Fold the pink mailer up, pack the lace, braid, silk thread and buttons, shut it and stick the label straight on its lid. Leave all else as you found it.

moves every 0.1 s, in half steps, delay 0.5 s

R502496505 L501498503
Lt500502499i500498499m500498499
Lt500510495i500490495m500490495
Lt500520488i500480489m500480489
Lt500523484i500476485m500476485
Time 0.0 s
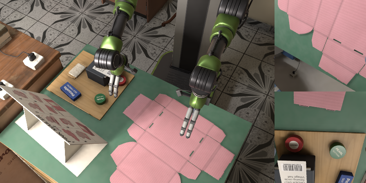C556 R474755436500600500457500410126t500425646i512574647m488574647e490669498 L543748379480588457537548580126t500575645i512426647m488426647e584685468

Lt500518486i500481486m500481486
hold
Li500496496m500496496
hold
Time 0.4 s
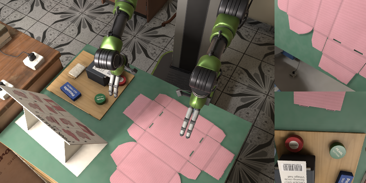C556 R474755436500600500457500410126t500425646i512574647m488574647e490669498 L543748379480588457537548580126t500581643i512420644m488420644e584685468

hold
Rt500498499i500503499m500503499 Li500499499m500499499
Rt500490495i500510495m500510495
Rt500480488i500520489m500520489
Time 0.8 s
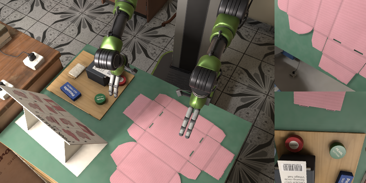C556 R474755436500600500457500410126t500425646i512574647m488574647e490669498 L543748379480588457537548580126t500602627i512399629m488399629e584685468

Rt500476484i500524485m500524485
Rt500482486i500519486m500519486
hold
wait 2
R500498504497502501500t500500501i500499501m500499501 L502498505499498502500t500499501i500501501m500501501
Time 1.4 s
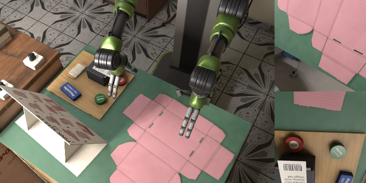C556 R474755436500600500457500410126t500411638i512588640m488588640e490669498 L543748379480588457537548580126t500602627i512399629m488399629e584685468

R502502496492512507500t500510507i500490506m500490506 L509500509501486507500t500490507i500511506m500511506
R501508487485524513500t500512508i500487508m500487508 L516502514501474513500t500487509i500513508m500513508
R502510481478534519500t500510506i500488508m500488508 L522502519503462517500t500488508i500512508m500512508
R504510482476540520500t500508505i500489507m500489507 L524502524504458520500t500490507i500511508m500511508
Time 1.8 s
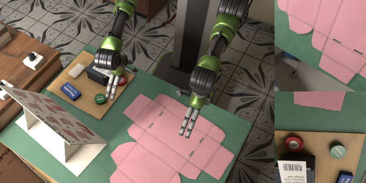C556 R474755436500600500457500410126t500399628i512602629m488602629e490669498 L543748379480588457537548580126t500602627i512399629m488399629e584685468

R504506486477542518500t500513508i500487508m500487508 L527500528508456521500t500488508i500512508m500512508
R507502490476544515500t500512508i500487508m500487508 L526500529507456523500t500489508i500513508m500513508
R508496493475544511500t500510507i500489506m500489506 L525500531510458522500t500488505i500513505m500513505
R512494499476546509500t500510503i500489503m500489503 L526498534510458522500t500486503i500513503m500513503
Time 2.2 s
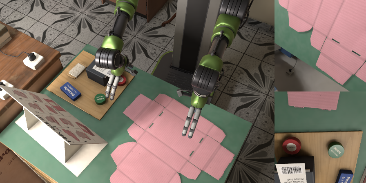C556 R474756434495600496451494413126t500408635i512591635m488591635e490672500 L544748380480587456529549583126t500592635i512409636m488409636e586687469

R514488502475546506500t500503501i500498501m500498501 L527496537512458523500t500486501i500511501m500511501
R516486507476546505500t500514504i500490503m500490503 L526494540513458524500t500488500i500512500m500512500
R520480514477546503500t500504501i500498501m500498501 L524494544516458523500t500489500i500511500m500511500
R522478519478546499500t500514504i500489503m500489503 L523492546516460523500t500489500i500511500m500511500
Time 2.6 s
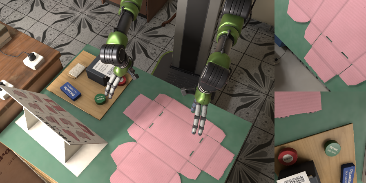C556 R474757431483598486434478428126t500420643i512578644m488578644e494682508 L548749384481587454502547588126t500579644i512423645m488423645e590692474

R526474525479546497500t500498498i500501499m500501499 L523490550519460522500t500489500i500511500m500511500
R529470528478546495500t500505501i500496501m500496501 L523488552519462522500t500489500i500511500m500511500
R532466532478546490500t500494497i500504498m500504498 L520486557521462522500t500489500i500511500m500511500
R534464537479546488500t500506501i500496501m500496501 L519482559522462523500t500489500i500511500m500511500
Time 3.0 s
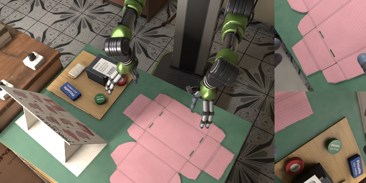C556 R476756430475594478419467451119t500432647i512568648m488568648e497690517 L552748389481587455476540588105t500562646i512439647m488439647e595697480

R538460541481546485500t500495498i500503498m500503498 L518480563524464524500t500489500i500511500m500511500
R541456545481546483500 L516478567527466523500t500488500i500512500m500512500
R544452548480544480500 L516474571527466523500t500488500i500512500m500512500
R549450553482542477500 L515472575529468524500t500488500i500512500m500512500
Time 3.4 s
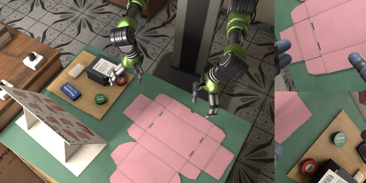C556 R480751434470592475409464477111t500436648i512565649m488565649e500697527 L556747397480589460453527584078t500548646i512453647m488453647e600701487

R551446558481540474500 L513466578529468524500t500487500i500513500m500513500
R553442561482540472500 L511464582531470525500t500488500i500513500m500513500
R556438565484538468500 L509458587533472524500t500495499i500504499m500504499
R554438564485536469500 L509456592535474525500t500486494i500511496m500511496
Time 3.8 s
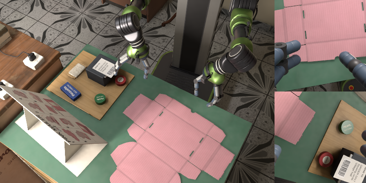C556 R486745440471592472404471505117t500432646i512567647m488567647e504703538 L559744407475591467434509575051t500534646i512466647m488466647e604704495

R540454547491524476500 L507450595537478525500t500495499i500504499m500504499
R523474528495514487500 L506450593535480525500t500488496i500510497m500510497
L504462570525486518500t500484492i500514495m500514495
Lt500501501i500500501m500500501
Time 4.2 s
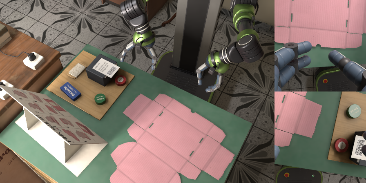C556 R495736449477592469405486529119t500431646i512568647m488568647e507707551 L561739420468592477422488562021t500519646i512481647m488481647e607707504

R501498503 L500492515t500512505i500493503m500493503
Li500492504m500492504
hold
Lt500502501
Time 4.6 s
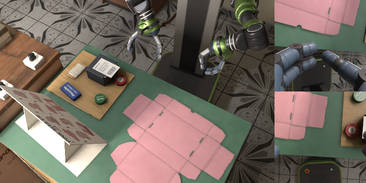C556 R501729456484593466409500542120t500431646i512568647m488568647e509709560 L562731435458590490418467547001t500508642i512489644m488489644e610709513

Li500499500m500499500
hold
R500500504 L500498504
hold
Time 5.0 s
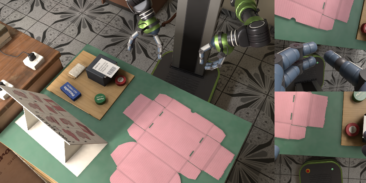C556 R501729456484593466409500542120t500431646i512568647m488568647e509709561 L562730438456589493418463544011t500515645i512486646m488486646e610710517

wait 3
B502505498
B506514494
B511525489
L507502494502500501500 B515535484
L510502493 B519544481
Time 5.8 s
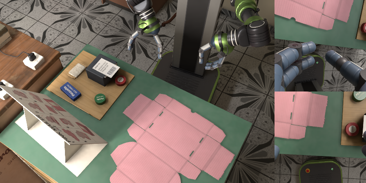C556 R501729456484593466409500542120t500431646i512568647m488568647e509709561 L562729438456589493418463544014t500516645i512485647m488485647e610710517

B523552478
B525557475
B527561473
B528562472
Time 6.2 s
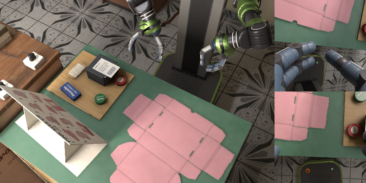C556 R503729453484593466410501544120t500431646i512568647m488568647e513709558 L563729433456590493419464546014t500516645i512485647m488485647e613710512

B528563472
B527561473
B526558474
B524553476
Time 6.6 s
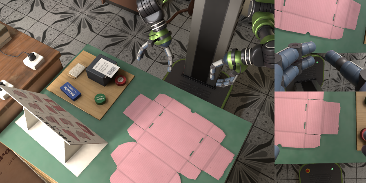C556 R512729438481593468414500550120t500431646i512568647m488568647e527709544 L571729415455590497422463551014t500516645i512485647m488485647e625710492

R498498505 B520547479
B516538483
B513529487
B508519492
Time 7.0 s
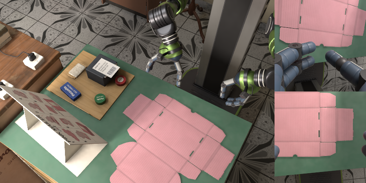C556 R520729421479593470418500557120t500431646i512568647m488568647e544709526 L577729393455589501427463557014t500516645i512485647m488485647e637710466

B504508496
hold
hold
hold
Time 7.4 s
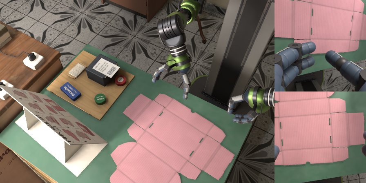C556 R525729409477593471421500562120t500431646i512568647m488568647e556709511 L580730377455589504430463561014t500516645i512485647m488485647e645710445

hold
hold
hold
hold
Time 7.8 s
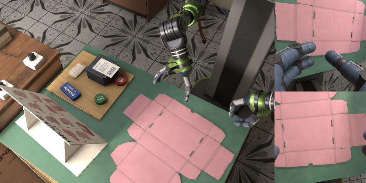C556 R525729407477593471422500563120t500431646i512568647m488568647e558709507 L580729375456590504431463562014t500516645i512485647m488485647e646710440

hold
hold
R500500504 L500500504
R501508503e499510497 L501508503e499510497
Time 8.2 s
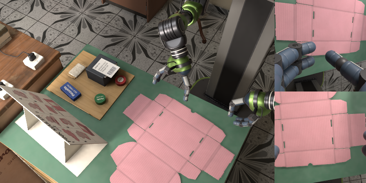C556 R525729407477593471422500563120t500431646i512568647m488568647e558709507 L580729375456590504431463562014t500516645i512485647m488485647e646710440

R502522501e499522497 L502522501e499522497
R500538500e499538497 L500538500e499538497
R500552500e500548500 L500550500e500548500
R499564502e501554503 L499564502e500554500
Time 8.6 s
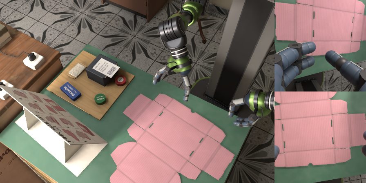C556 R525729407477593471422500563120t500431646i512568647m488568647e558709507 L580729375456590504431463562014t500516645i512485647m488485647e646710440

R501562503e501556503 L501562503e500556500
R501562503e501556503 L501562503e500556500
R501554503e500556500 L501554503e500556500
R501554503e498556499 L501554503e500556500
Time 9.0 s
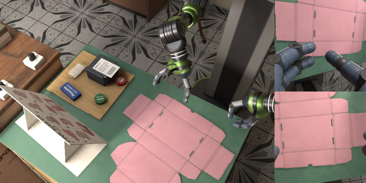C556 R525733407477593471422500563120t500431646i512568647m488568647e558712507 L580733375456590504431463562014t500516645i512485647m488485647e646712440

R501554503e499556497 L501554503e499556497
R499554502e499556497 L501556503e499556497
R500556500e499556497 L501556503e499556497
R500554500e499556497 L501556503e499556497
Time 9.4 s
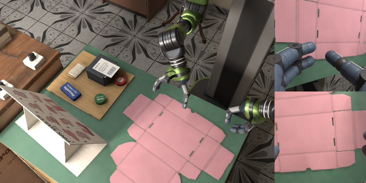C556 R525744407477593471422500563120t500431646i512568647m488568647e558721507 L580744375456590504431463562014t500516645i512485647m488485647e646721440

R502554501e499556497 L501554503e499556497
R501554503e500556500 L499554502e499556497
R501554503e500556500 L499552502e499556497
R501554503e500556500 L500552500e499556497
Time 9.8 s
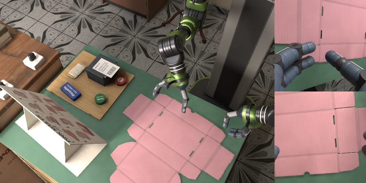C556 R525753407477593471422500563120t500431646i512568647m488568647e558730507 L580753375456590504431463562014t500516645i512485647m488485647e646730440

R501554503e498556499 L502554501e499556497
R501548503e499556497 L502550501e499556497
R501540503e496554494 L501540503e498554495
Re496538494 L501524503e498538495
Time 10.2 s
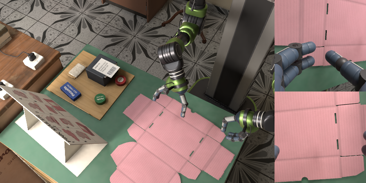C556 R525761407477593471422500563120t500431646i512568647m488568647e558739507 L580762375456590504431463562014t500516645i512485647m488485647e646739440

R499512502
hold
R501502503
hold
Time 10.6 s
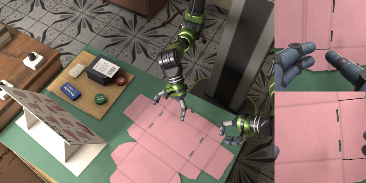C556 R525770407477593471422500563120t500431646i512568647m488568647e558748507 L580770375456590504431463562014t500516645i512485647m488485647e646748440

hold
hold
R505538480508500497500 L514518513511502509500
R507574459515502491500 L529538524521504516500
R508598449519502491500 L542554534531506523500
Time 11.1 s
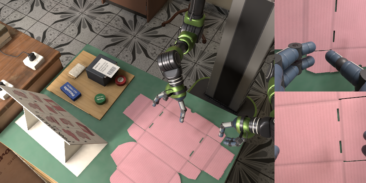C556 R525772407477593471422500563120t500431646i512568647m488568647e558752507 L580772375456589504431463562014t500516645i512485647m488485647e646753440

R508594453517502492500 L544556533532508526500
R504578471 L532542526524506520500
R504560486
R501546498
R501540503
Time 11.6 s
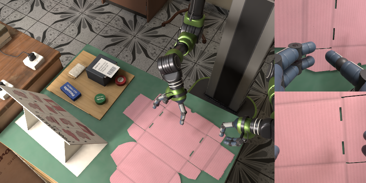C556 R526777405478594474422499563120t500431646i512568646m488568646e557752505 L582775377453588508433458561014t500516645i512485647m488485647e647753441

R500530504
hold
R500528504503500499500
Rm500499501
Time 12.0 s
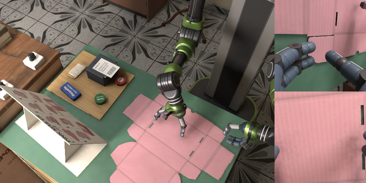C556 R527791398481597482423497563120t500431646i512568646m488568646e555751499 L587782381443579522440442556014t500516645i512485647m488485647e648753443

hold
Rm500498502
hold
hold
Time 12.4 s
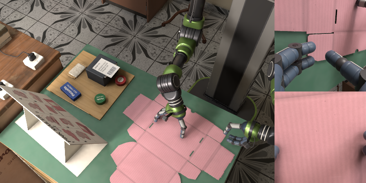C556 R527792398481596480423498563120t500431645i512568646m488569646e555751499 L588782382443579523441442555014t500516645i512485647m488485647e648753443

Rt500498500m500497502 L497502497
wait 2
Rm500496502
R498530505
Rt500497499
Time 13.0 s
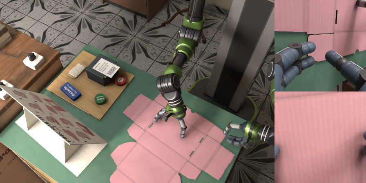C556 R527792398482596481423498563119t500432646i512568646m488569646e555751498 L588782381443579523441442555014t500516645i512485647m488485647e648753443

Rm500496501
L499510497
L502532495
L503552493
Rm500496502 L502558496
L496550500
L488530508
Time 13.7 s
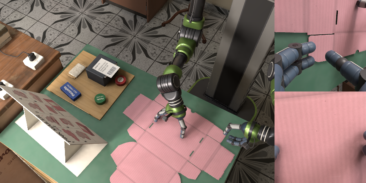C556 R527792398481596481423497563120t500431645i512568646m488569647e555751498 L587782381443579522441442555014t500516645i512485647m488485647e648753442

L483514512
Rm500495502 L479508517
Rt500499500 L479506517m500496502
Lm500495502
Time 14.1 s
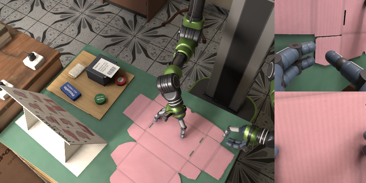C556 R527792398481596481423497563121t500430645i512568646m488569646e555751498 L588788380443579523441442555014t500516645i512485647m488485647e648753442

Lm500493503
Lm500493503
Lm500493503
Rm500494502 Lm500492503
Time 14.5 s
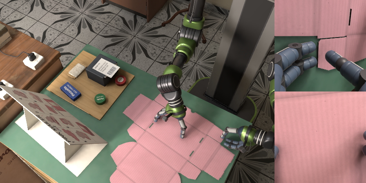C556 R527792398481596481423497563121t500430645i512568646m488569646e555751498 L586792382443579522441442555012t500516645i512485647m488489645e648753443

Lm500491504
L491504505
L488504508m500490504
Rm500494502 L488500508
L489496506m500491504
L491492505
Rm500493502 L492488503
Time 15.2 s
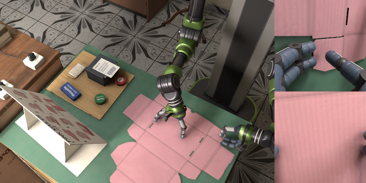C556 R527792398481596481423497563121t500430645i512568646m488569646e555751498 L585791383443579522441442556012t500516645i512485647m488488645e648753444

Rt500500501 L492482503499500502500m500496501
L491474505497498501500m500499500
Rm500493503 L488468508496498500500m500502499
L484464510496498500500m500505498
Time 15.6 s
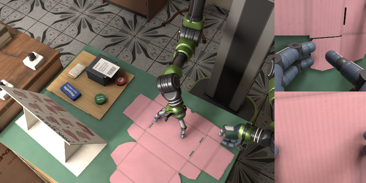C556 R527792398481596481423498563121t500431645i512568646m488569646e555751498 L584790384444580522440442556015t500516645i512485647m488483647e648753444

L477460518494498499500m500508498
L470456524494498499500m500511497
L460456530492498499500m500514496
L453462536492498499500m500519495
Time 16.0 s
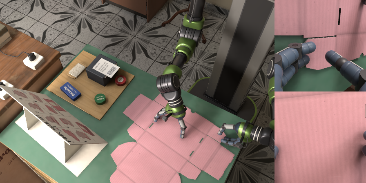C556 R527792398481596481423498563121t500430646i512568646m488568646e555751498 L583788384443580522440442556018t500516645i512485647m488477649e648753445

Rt500500499 L446472542492498499500m500521495
Rm500491503 L442486546492498499500m500521496
L444498547491498496500m500510499
L446504546487496494500m500502501
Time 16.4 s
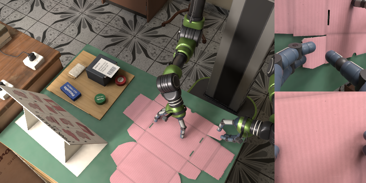C556 R527792398482596481423498563120t500431646i512568646m488569646e555751498 L581781386444581518439445557020t500516645i512485647m488471650e649753447

L448510542484496491500m500497502
L449516541483496488500m500494503
L452526538481496485500m500492503
Rt500501501m500491502 L453534536480494482500m500490504
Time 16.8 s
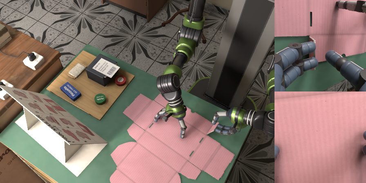C556 R527792398481596481423498563120t500431645i512568646m488569646e555751498 L574775391446583513437450560010t500516645i512485647m488493643e650753451

L459544532477494479500m500489504
L463550529476494476500m500490503
Rt500502501 L470554524472494474500m500493502
L474556519472492474500m500495501
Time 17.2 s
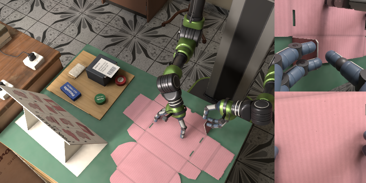C556 R527792398481596481423497563121t500430645i512568646m488568647e555751498 L566776398450586505434458562008t500516645i512485647m488496643e653753454

L482542511478494481500
Lm500499500
Rt500503501m500491503
L497514501499500497500m500501501
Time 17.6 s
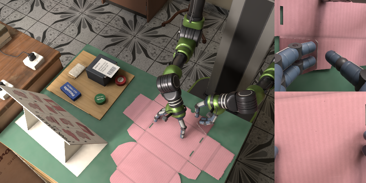C556 R527792398481596481423497563121t500430645i512568646m488568646e555751498 L560783404460591493428473564013t500516645i512485647m488486647e655753454

Lm500501501
Lm500502501
Rt500502502 L497512501
Rm500490504 L501502498508502506500m500503501
